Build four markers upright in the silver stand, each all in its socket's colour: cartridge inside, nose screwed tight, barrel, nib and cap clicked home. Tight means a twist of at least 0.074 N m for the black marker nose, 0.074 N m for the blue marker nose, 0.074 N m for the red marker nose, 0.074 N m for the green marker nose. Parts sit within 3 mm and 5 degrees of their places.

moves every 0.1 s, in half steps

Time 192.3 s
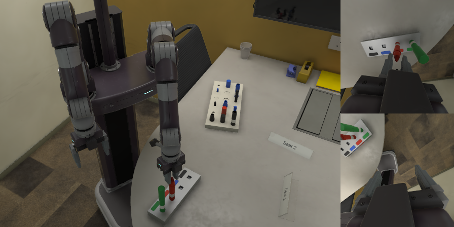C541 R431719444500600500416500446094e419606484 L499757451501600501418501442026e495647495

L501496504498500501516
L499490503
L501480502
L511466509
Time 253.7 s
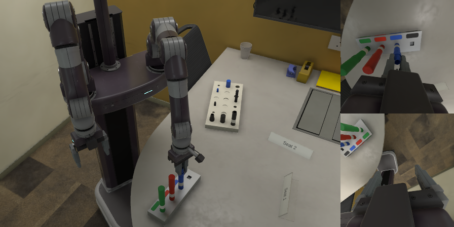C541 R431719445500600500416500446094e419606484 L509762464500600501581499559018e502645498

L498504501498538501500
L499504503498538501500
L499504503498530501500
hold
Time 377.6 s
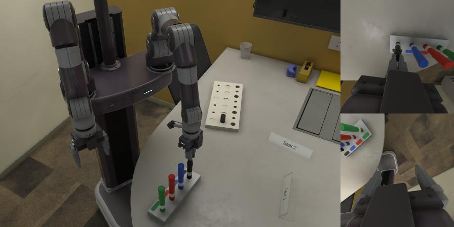C541 R431719445500600500416500446094e418606484 L518757478500600500434500425008e508637507

L499510503
L499516503
L499518503
L501518504
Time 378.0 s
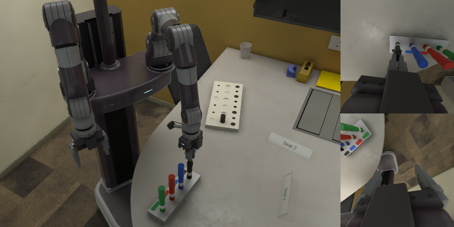C541 R431719445500600500416500446094e419606484 L518757478500600500434500425008e509638507

hold
L501520504
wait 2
L499508506
L499500506
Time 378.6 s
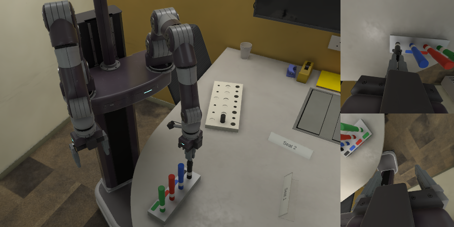C541 R431719445500600500416500446094e419607484 L518757478500600500434500425008e508638507

L502498503
L501498504500500500518
hold
hold
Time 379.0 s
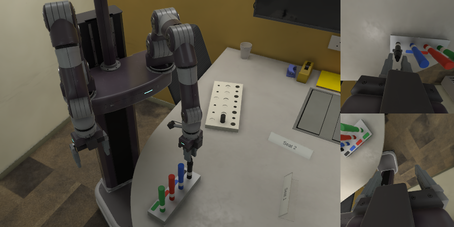C541 R431719444500600500416500446094e418606484 L518757479500600500434500425026e508637507

hold
L500498500500500500516
L500490500
L501478502
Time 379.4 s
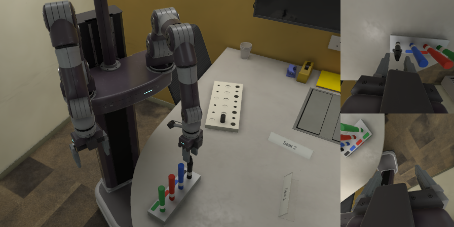C541 R431719444500600500416500446094e418606484 L518756478500600500434500425042e508637508

L507460507
L519450514
L546460529500496500500
L572480546502494499500
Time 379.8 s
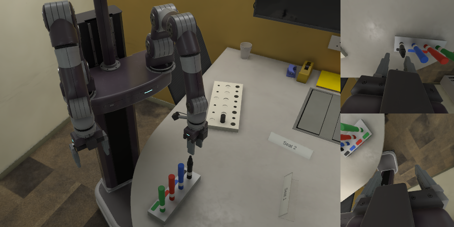C541 R431719445500600500416500446094e418606484 L525748483500600500435500424042e510630513

L583502560502494499500
L584518567500494500500
L578524573500492500500
L575524575502492499500
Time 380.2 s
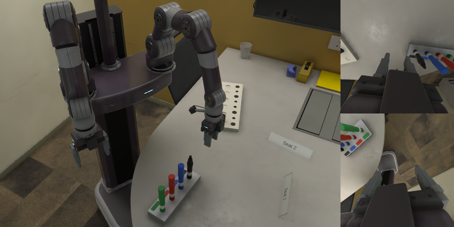C541 R431719444500600500416500446094e418606484 L542751496499600500439499421042e522631519

L569526581502492499500
L565528586502492499500
L559528591502492499500
L553526592501494497500
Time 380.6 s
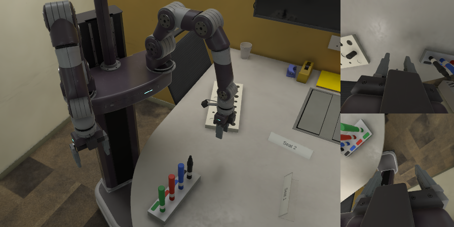C541 R431719445500600500416500446094e418606484 L555757513499600500444499417042e534635528

L544526598501494497500
L537528601503492498500
L530528602503492498500
L524526604502492499500
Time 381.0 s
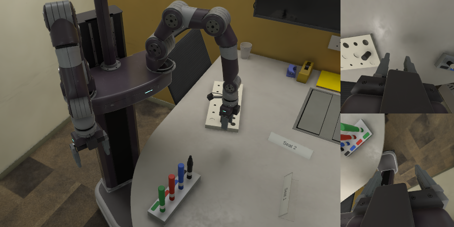C541 R431719445500600500416500446094e418606484 L563763534500600500448500415042e543638540

L517526607502492499500
L511524606502492499500
L504524606502494499500
L499526602502494499500
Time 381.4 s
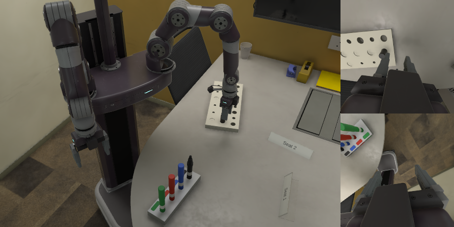C541 R431719445500600500416500446094e418606484 L565768555499600500453500412042e549642555

L495528585
L494528567
L496522544
L497518524
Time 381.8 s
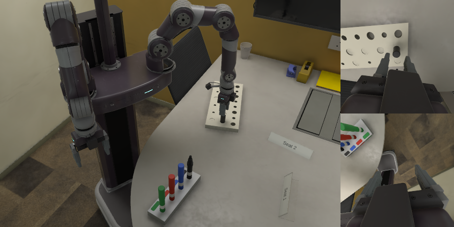C541 R431719445500600500416500446094e418606484 L565773568500600500454500411042e552647566

hold
L498502501
hold
hold
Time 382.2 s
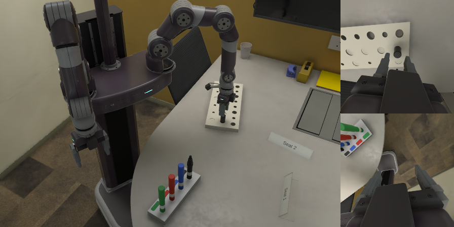C541 R431719445500600500416500446094e419606484 L565774568500600501454500411042e552649567

hold
hold
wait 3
L497508499
L496518498
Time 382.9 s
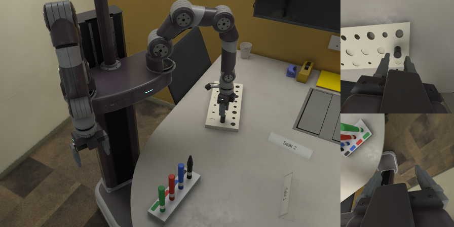C541 R431719445500600500416500446094e419606484 L565775568500600501454500411042e552649567

L497530499
L497536499498498501500
Re500498500 L498530501e507532503
L498520501499500498500e499522503
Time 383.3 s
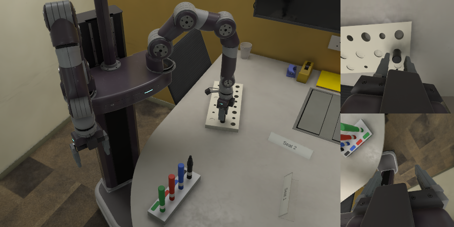C541 R432719445500600500416500446094e418606484 L564782568499600500454500411042e554656567

L498508501e498510501
Le497504499
L497498499
hold
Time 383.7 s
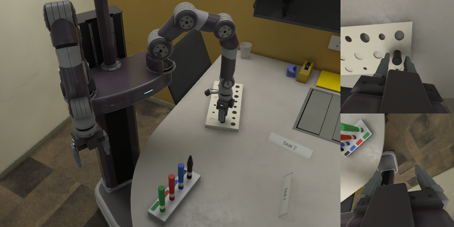C541 R431719445500600500416500446094e418606484 L564783568500600500454500411042e554657567

hold
L498498501500500500460
L498498501500500500460
L498498501500500500467
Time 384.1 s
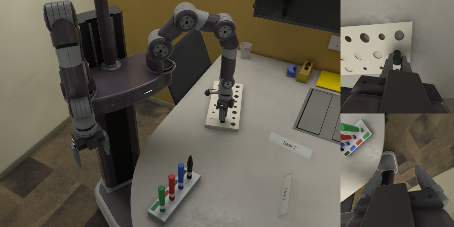C541 R431719445500600500416500446094e418606484 L564783568500600500454500411023e554657567

hold
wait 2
L499488498
Re500498500 L498476494e484480494
L500464476e477470480
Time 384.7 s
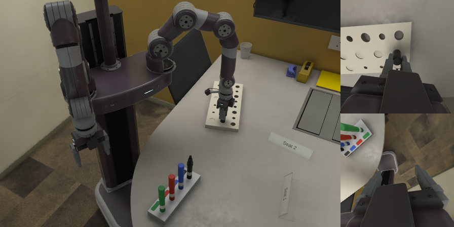C541 R432719445500600500416500446094e419606484 L564781567500600500454500411023e553655567

L503456450
L502456421500504500500
L502458402500508500500
L497460391498508501500
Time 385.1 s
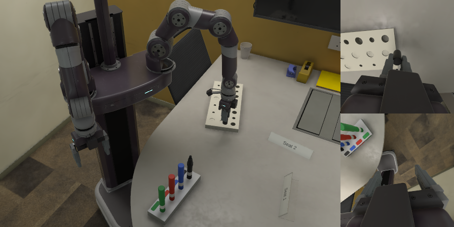C541 R431719445500600500416500446094e419606484 L565772553500600501452501412023e548648555

L488460390498508501500
L481460390498508501500
L476460393497508499500
L466460395498508501500
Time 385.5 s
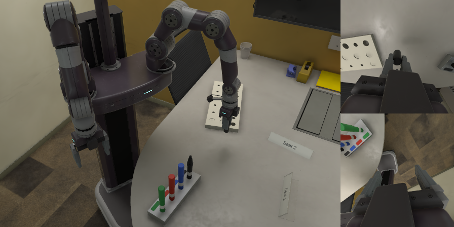C541 R431719445499600500416500446094e419606484 L562764530500600501447501415023e541641539

L461458396498508501500
L452458400497508502500
L445460404497508502500
L439460409498508501500
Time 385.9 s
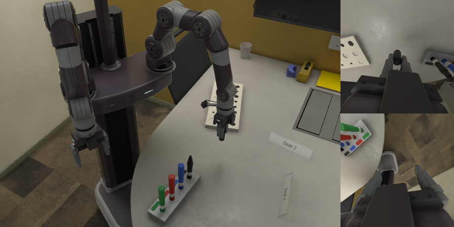C541 R431719445500600500416500446094e419606484 L553756509500600501442501419023e531635528

L432460413498508501500
L425460418498508501500
L419460422498508501500
L415462427498508501500
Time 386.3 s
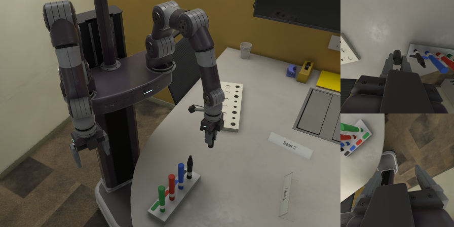C541 R431719445500600500416500446094e419606484 L538748492501600501437501422023e518630520

L415466434499508503500
L420474445499506503500
L430484458
L452498472
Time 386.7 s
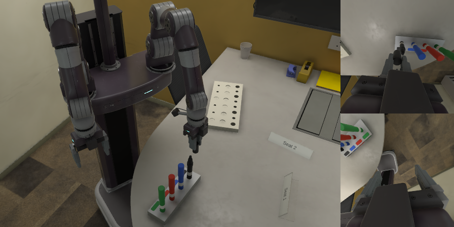C541 R431719444500600500416500446094e419606484 L522743480501600501434501425023e507627516

L474508486
L489508495
L497502499498500501500
hold
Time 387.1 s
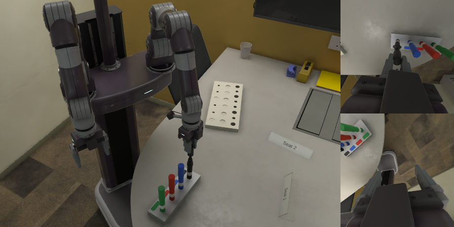C541 R431719444500600500416500446094e419606484 L518744478500600500434501425023e506629514

hold
hold
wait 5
L501498504
hold
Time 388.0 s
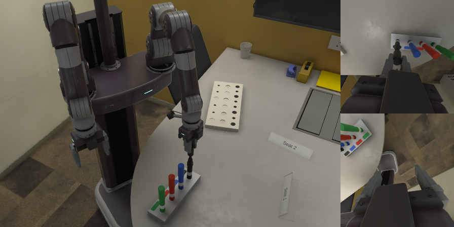C541 R431719444500600500416500446094e419606484 L518744478500600500434500425023e506628514

hold
hold
L499502503
L501508504
L501516504
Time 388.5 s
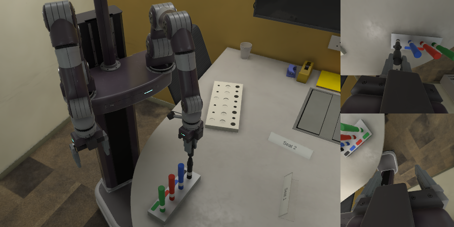C541 R431719445500600500416500446094e419606484 L518745478500600500434500425023e506629514

L499522503
L499528503
L499532503
L499532503
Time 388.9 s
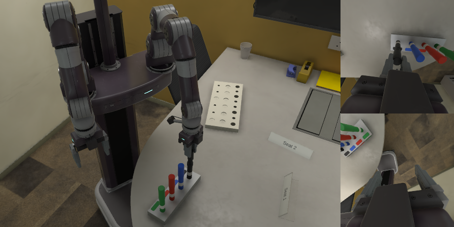C541 R431719444500600500416500446094e419606484 L518752479500600501434500425023e507633511

L498526501
L498520501
L497516502
L497514502
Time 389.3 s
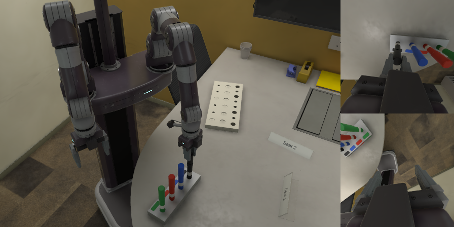C541 R431719445500600500416500446094e418606484 L518756478500600500434500425023e508637509

L498512501
L498514501
L499516503
L501518504
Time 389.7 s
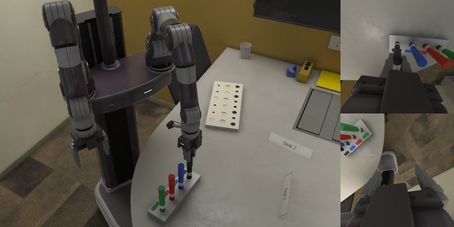C541 R431719445500600500416500446094e419606484 L518757478500600500434500425023e508638508

hold
L501520504
L501522504
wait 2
L501510504
L502500506
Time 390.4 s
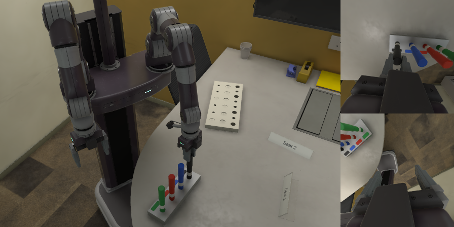C541 R431719445500600500416500446094e419606484 L518757478500600500434500425023e508638508

L501498504
L501498504500500500519
hold
hold
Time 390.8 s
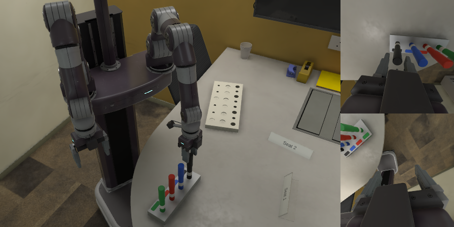C541 R431719444500600500416500446094e419606484 L518757478500600500434500425042e508637509

hold
L500496500
L500488500
L499476503
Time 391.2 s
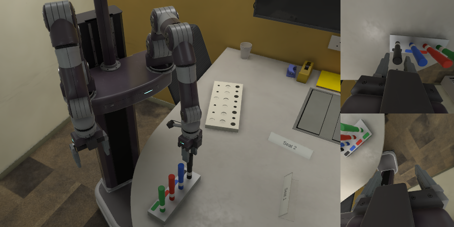C541 R431719444500600500416500446094e419606484 L518756478500600500434500425042e507637509

L499456503
L497438507500500500538
L493420522
L489412534
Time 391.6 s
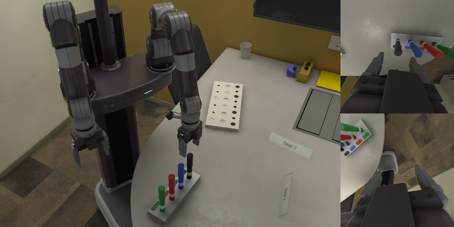C541 R431719444500600500416500446094e418606484 L517743480500600499434500425080e505627515

L488418539
L489432537
L492454527
L495472518
